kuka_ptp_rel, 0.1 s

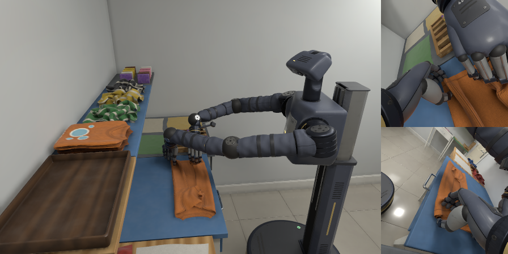R joints 72 35 -78 79 114 -64 -62, 550 -78 818, -3 12 -99, -8 99 13, 36, tips 15 21 124, 21 72 125, 4 73 125, -13 73 122, -27 75 109. L joints 78 -5 -67 26 89 -66 -51, 681 -54 820, -1 5 -100, -26 96 5, 36, tips 15 -21 124, 21 -73 125, 4 -73 125, -13 -73 121, -28 -74 109. Torso joints 595. Base. Camera 460 1144 1556, 10 -91 -41, -100 -9 -2

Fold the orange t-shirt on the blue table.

R: PTP_REL {A1 0.00, A2 0.02, A3 0.00, A4 0.05, A5 -0.01, A6 0.01, A7 0.03}
R: GRIP(35.5)
L: PTP_REL {A1 -0.05, A2 -0.16, A3 0.06, A4 -0.37, A5 -0.01, A6 0.08, A7 -0.26}
L: GRIP(36.6)
